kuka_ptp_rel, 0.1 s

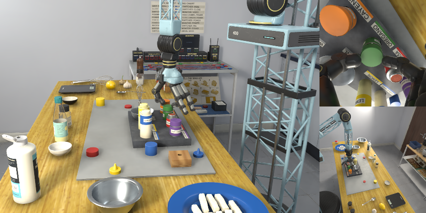R joints 11 51 1 129 -32 0 -94, 510 -82 1005, -1 0 -100, -42 91 1, 37, tips 0 -33 158, 30 106 171, 0 27 160, -30 110 169. Torso joints 822. Base. Camera 1219 1116 1455, -46 -83 -31, -88 48 2

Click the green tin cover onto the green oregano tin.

PTP_REL {A1 -0.18, A2 0.33, A3 -0.12, A4 -0.17, A5 0.02, A6 -0.17, A7 0.08}
GRIP(22.3)
